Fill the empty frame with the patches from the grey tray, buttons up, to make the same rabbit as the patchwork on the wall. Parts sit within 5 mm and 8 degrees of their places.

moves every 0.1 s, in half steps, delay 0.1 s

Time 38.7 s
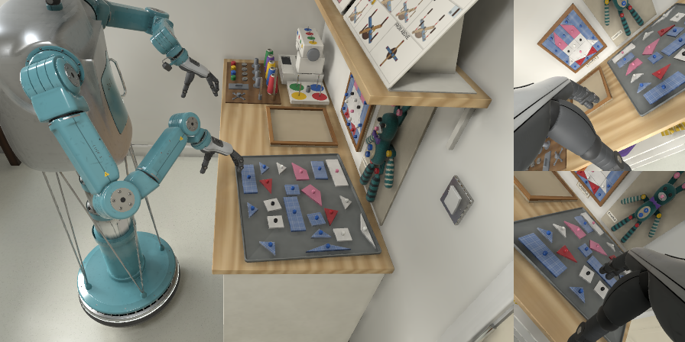C542 R485697468500600500598500522096t515488623i521606624m504606625e426665400 L461671539500600500402500478096t515512623i521394624m504394625e414632603

hold
B500500498
B501501493
B503501486
B505502479
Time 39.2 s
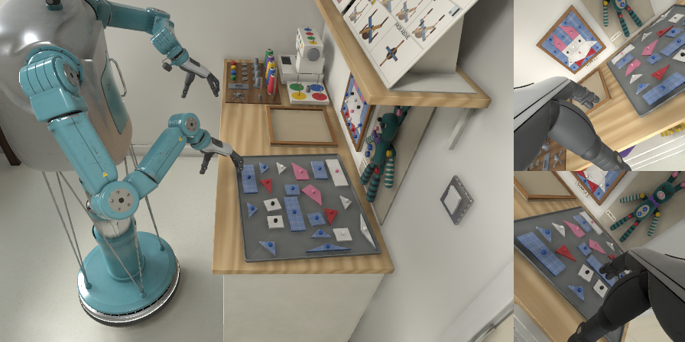C542 R484697466500600500598500520096t515488623i521606624m504606625e424665399 L463671538500600500402500480096t515512623i521394624m504394625e417632603

B506502472
B507503465
B508503458
B509504452
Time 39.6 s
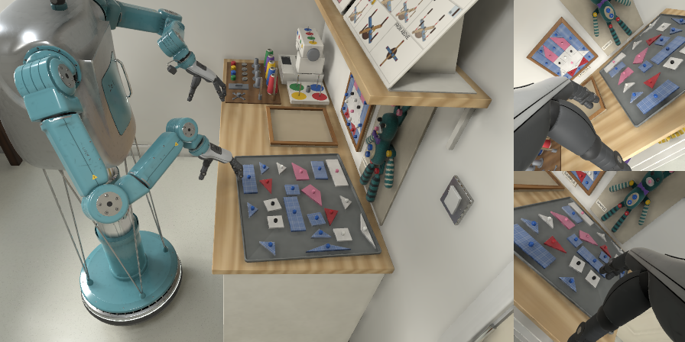C542 R484697457500600500599500511096t515488623i521606624m504606625e420665397 L469671531500600500401500489096t515512623i521394624m504394625e427632601

B511504447
B512505442
B513505437
B513505433
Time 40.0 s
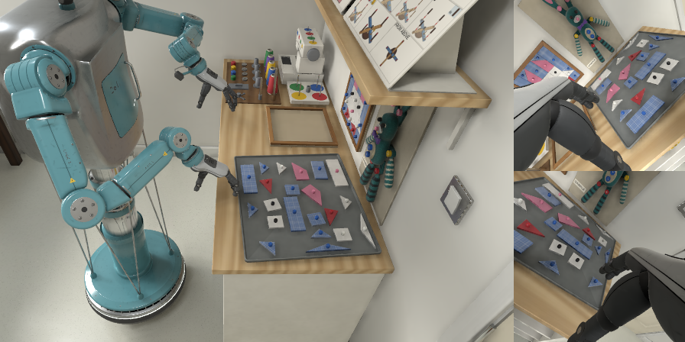C542 R482697442500600500600500494096t515488623i521606624m504606625e408665393 L479671517500600500400500506096t515512623i521394624m504394625e448632593

B514505429
B515506425
B516506422
B516506420
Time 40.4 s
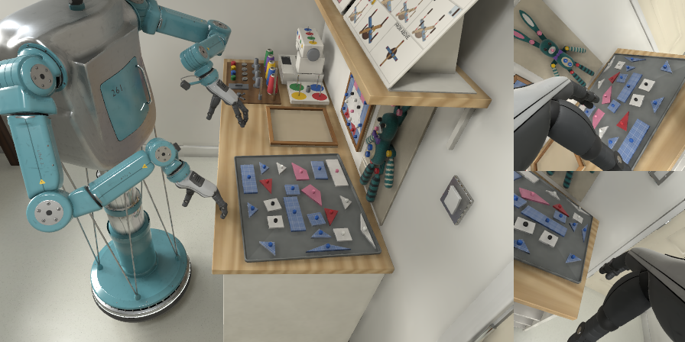C542 R474697422500600500596500472096t515488623i521606624m504606625e392665391 L488671496500600500404500528096t515512623i521394624m504394625e474632577

B517506419
B517506418
B517506418
B516506418
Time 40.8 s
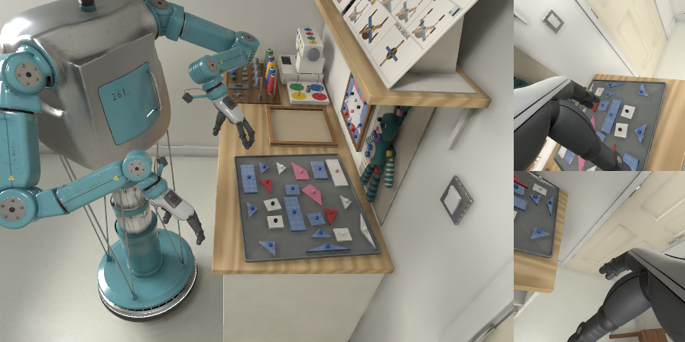C542 R461697402500600500586500449096t515488623i521606624m504606625e374665392 L493671470500600500414500551096t515512623i521394624m504394625e500632553

B516506419
B516505420
B516505422
B515506425
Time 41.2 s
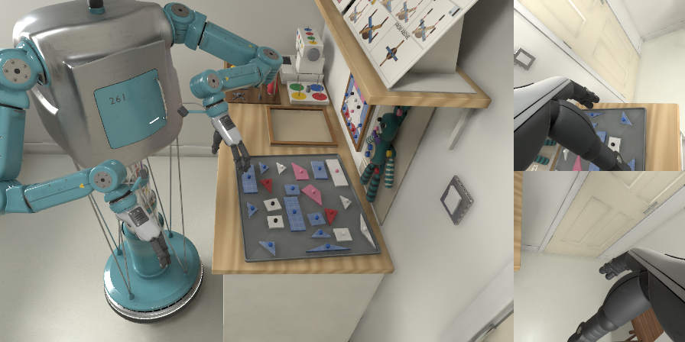C542 R440697385500600500568500427096t515488623i521606624m504606625e352665401 L490671442500600500432500573096t515512623i521394624m504394625e521632515

B515506428
B514505432
B513505436
B512505441
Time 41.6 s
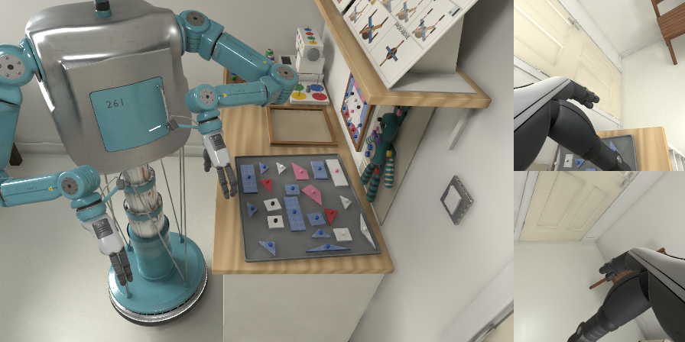C542 R422697376500600500551500414096t515488623i521606624m504606625e339665410 L483671421500600500449500586096t515512623i521394624m504394625e529632486

B511504447
B509503452
B508503458
B507503464
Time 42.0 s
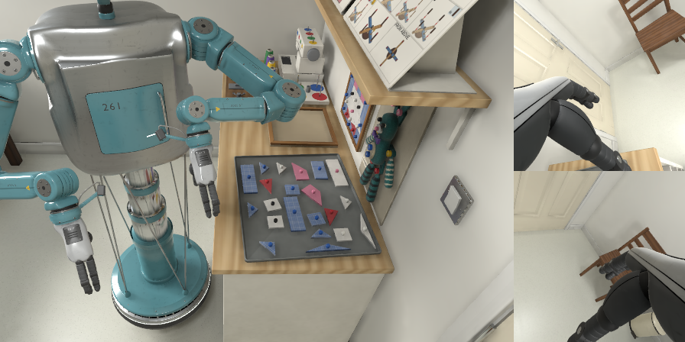C542 R408697372500600500538500407096t515488623i521606624m504606625e331665419 L475671407500600500462500593096t515512623i521394624m504394625e530632465

B506503471
B504502478
B503501485
B502501491
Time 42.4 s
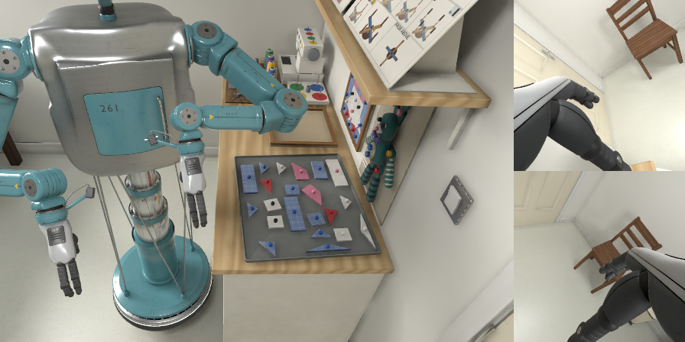C542 R402697371500600500532500405096t515488623i521606624m504606625e329665423 L471671402500600500469500595096t515512623i521394624m504394625e530632456

hold
hold
hold
hold
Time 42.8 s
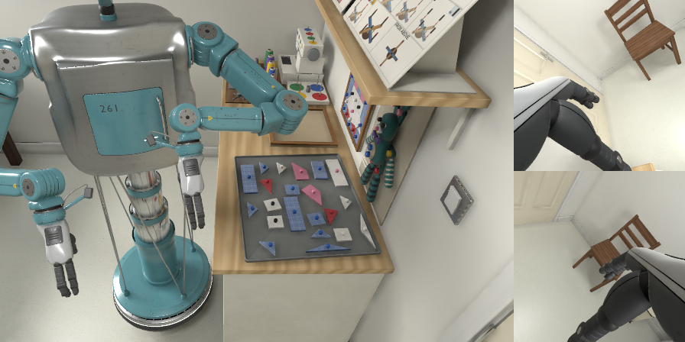C542 R401697371500600500531500405096t515488623i521606624m504606625e328665424 L471671401500600500469500595096t515512623i521394624m504394625e530632454

hold
hold
hold
R500506500e504510505 L500506500e496518502
R500518500e507528510 L500518500e494544505
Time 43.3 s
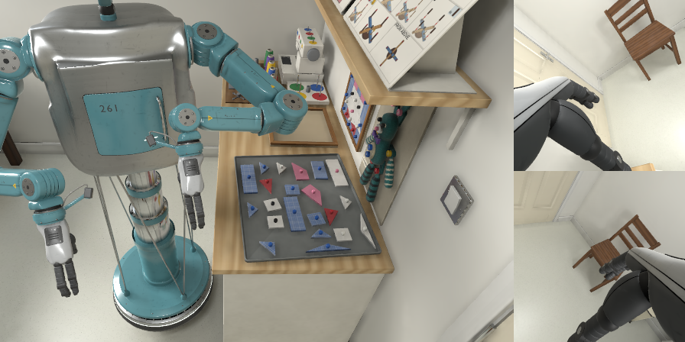C542 R401697371500600500531500405096t515488623i521606624m504606625e328665423 L471671401500600500469500595096t515512623i521394624m504394625e530632454

R500532500e510544511 L500532500e489566505
R500542500e510554511 L500542500e489578505
R500552500e510558513 L500552500e487582506
R500556500e509558514 L500556500e490580507
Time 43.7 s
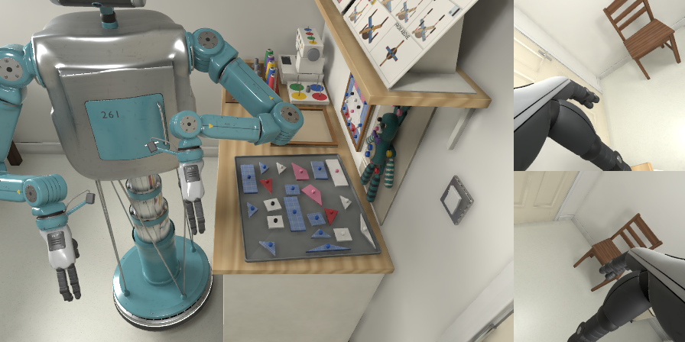C542 R401703371500600500531500405096t515488623i521606624m504606625e330673426 L471677401500600500469500595096t515512623i521394624m504394625e528644455

R500548500e508554507 L500548500e490570502
R500546500e507552506 L499546498e491566500
R500544500e507550506 L499544498e491564500
R500540500e506548504 L500542500e493560499
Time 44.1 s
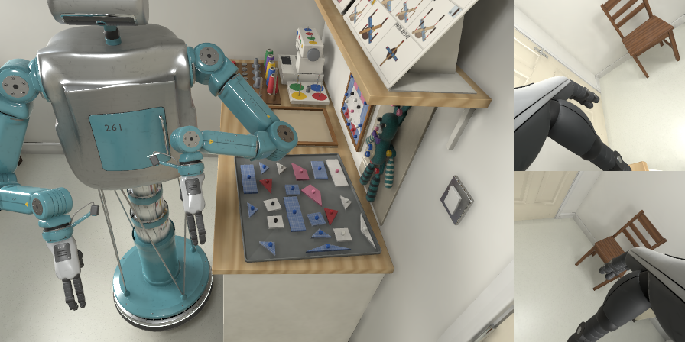C542 R401714371500600500531500405096t515488623i521606624m504606625e331685428 L471688401500600500469500595096t515512623i521394624m504394625e526660456

R500540500e505548502 L500540500e495558498
R500544500e506550504 L500544500e493562499
R500544500e506550504 L500542500e490564498
R500540500e508550503 L500540500e490564498
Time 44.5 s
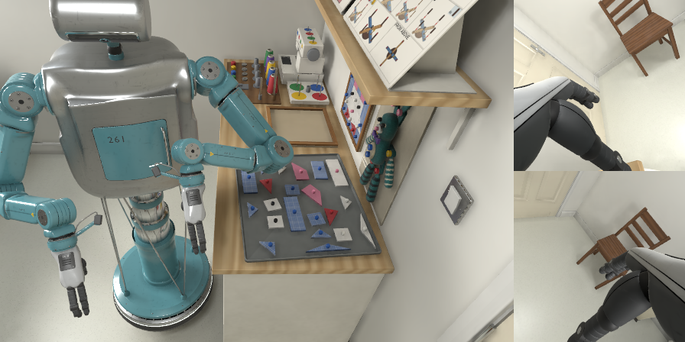C542 R401723371500600500531500405096t515488623i521606624m504606625e332695429 L471697401500600500469500595096t515512623i521394624m504394625e525673456

R500540500e509550505 L500540500e490564498
R500540500e510552506 L500542500e488566499
R500538500e511552504 L500538500e485568496
R500528500e512550501 L498528501e482564491
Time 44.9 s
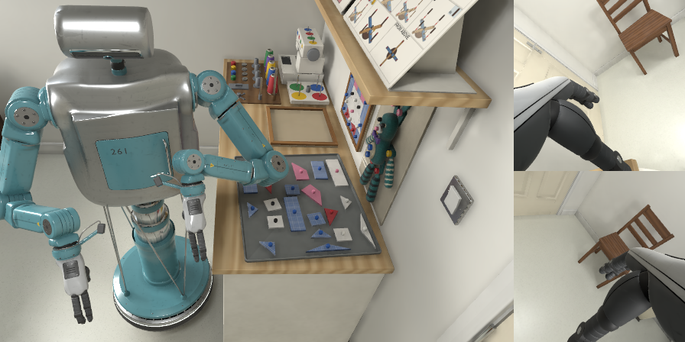C542 R401732371500600500531500405096t515488623i521606624m504606625e334706430 L471706401500600500469500595096t515512623i521394624m504394625e523687456

R500514500e512534506 Le480548496
Re510514506
hold
hold
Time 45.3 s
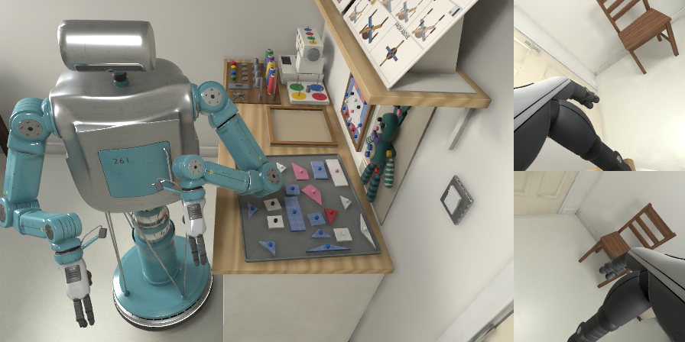C542 R401736371500600500531500405096t515488623i521606624m504606625e336714431 L470709401500600500469500595096t515512623i521394624m504394625e519696455

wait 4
Li501500500m501500500
Li502500500
Li502500500m502500500
hold
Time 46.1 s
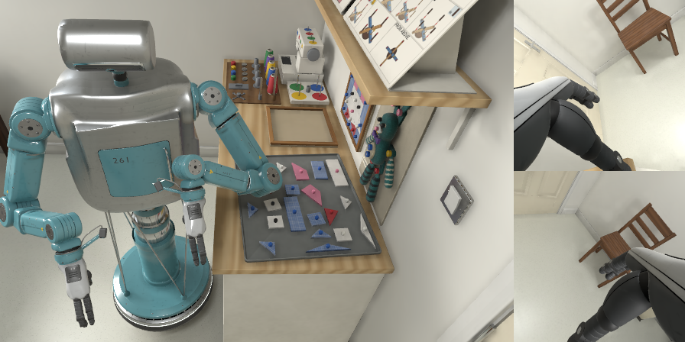C542 R401736371500600500531500405096t515488623i521606624m504606625e336713431 L470709401500600500469500595096t515512623i523395624m505394625e519696455

hold
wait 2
L522510505500486500500t500498501i501506501m500503500
L546518514500470500500t500492501i501511501m500508500e527490525
L570522522500454500500t500488501i500514501m500512500e561452522
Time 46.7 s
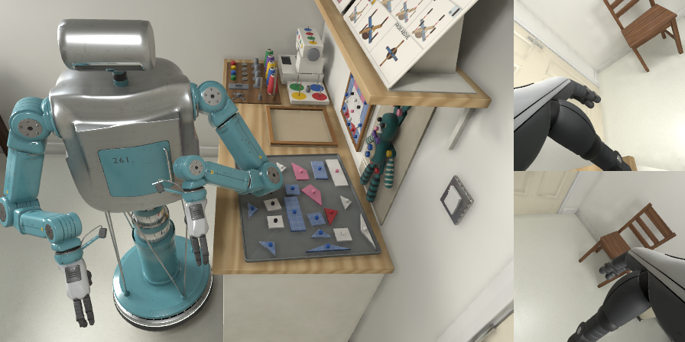C542 R401736371500600500531500405096t515488623i521606624m504606625e336713431 L473711402500600500463500593096t515511623i524398625m506395625e520697456

L588522527500444500500t500487501i500512500m500512500e582422519
L599522531500438500500i500511500m500512500e577418528
L603522535500436500500i500511500m500512500e562430537
L606522541500436500500t500497498i500512500m500512500e550446549
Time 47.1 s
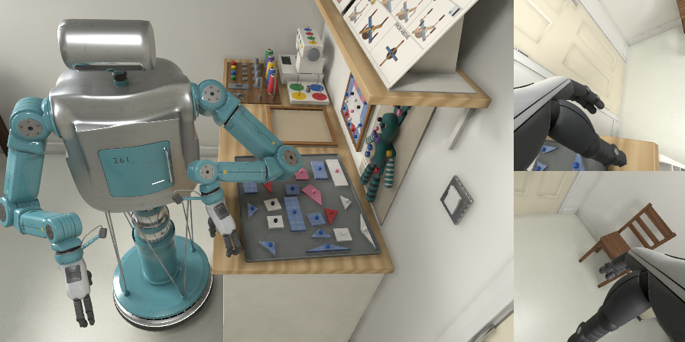C542 R401736371500600500531500405096t515488623i521606624m504606625e336713431 L492715408500600500429500571069t515497626i524414626m506411625e534684461

L608522546500436500500t500493499i500511500m500512500e542462560
L610520550500438500500t500490500i500512500m500512500e534470568
L610522554502442499500t500489500i500506500m500512500e528470573
L609522557502446499500t500489500i500505500m500505500e525464577
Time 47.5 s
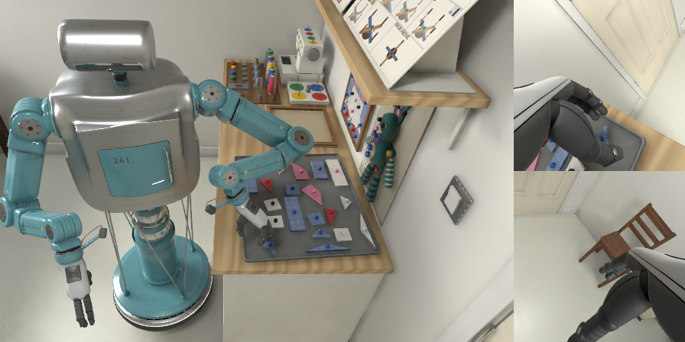C542 R401736371500600500531500405096t515488623i521606624m504606625e336714431 L515720418500600500405500532047t515489625i524429626m506426625e543674474

L606522560500448500500t500489500m500504500
L605522563500452500500t499500500m500501500
L602522567499456498500t500492498i499506498m500507498
L601520569501462497500t500498500i500501500m500501500
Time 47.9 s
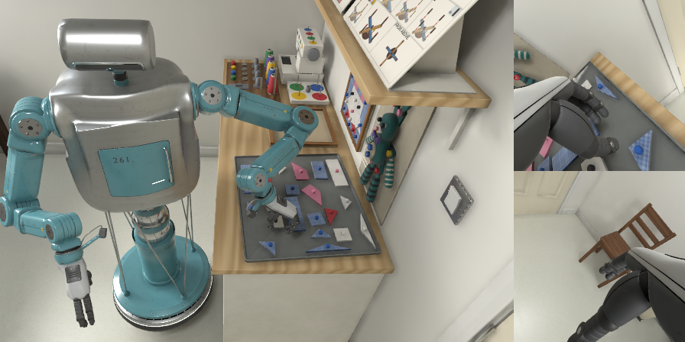C542 R401736371500600500531500405096t515488623i521606624m504606625e336713431 L537724430499600500400499496034t515480625i524432626m506431625e548666490

L599520573502464499500t500495500
L598516575500468500500t500498500i500499500m500500501
L591514576500472500500t501487497i499505498m500506498
L577520570500478500500t500499500i500499500m500499500
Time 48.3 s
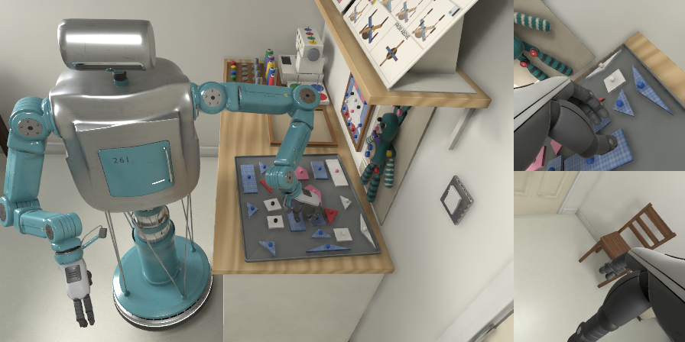C542 R401736371500600500531500405096t515488623i521606624m504606625e336713431 L558728446500600500404500471027t515475624i524434625m506433625e549653503

L560526556500484500500
L539526535m500496501
L519520517499496498500
L507512506
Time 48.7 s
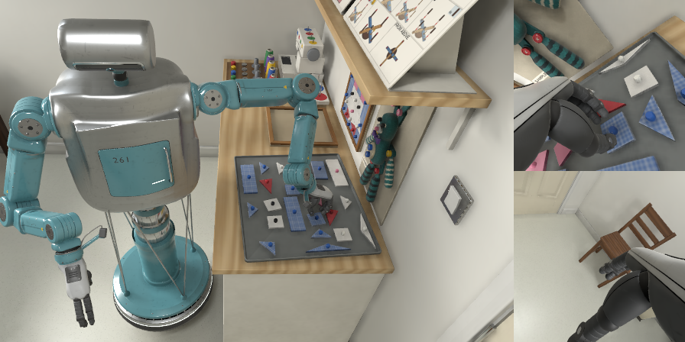C542 R401736371500600500531500405096t515488623i521606624m504606625e336713431 L569733456499600500408499462027t515474624i524433625m506432625e549646508

hold
hold
hold
L500518500
L501536502503500501500
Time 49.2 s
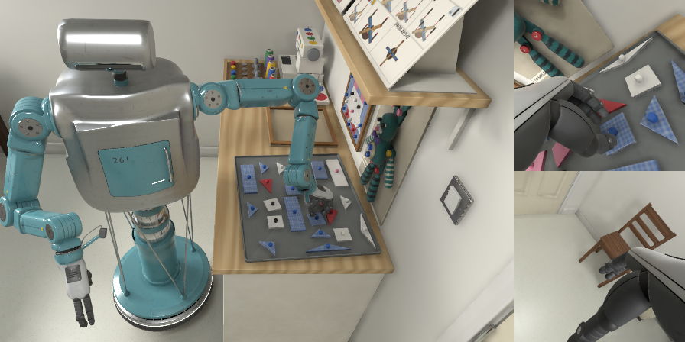C542 R401736371500600500531500405096t515488623i521606624m504606625e336713431 L570735457500600499408500461027t515474624i524432625m506432625e549647507

L499534503
L501520502500500500500
L500512500
L500510500
